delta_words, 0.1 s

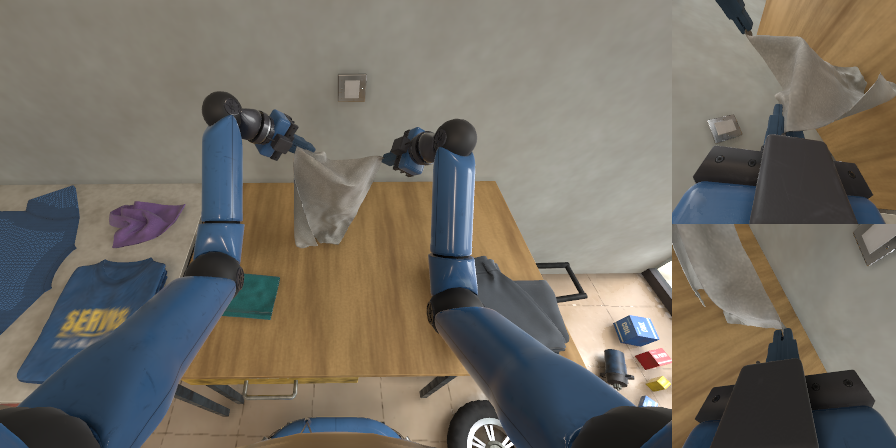R 136 500 604, -39 70 60, 32 -51 80, 2. L -71 473 609, 67 66 34, -58 75 -31, 6. Base. Head 0 52. Camera 1656, 0 79 62, 100 0 0

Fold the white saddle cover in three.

R right 9 up 8 away 3 tipaway 1 cw 1 tipright 3 close 1 L left 2 down 4 away 2 ccw 1 close 4 B500500500 E499500
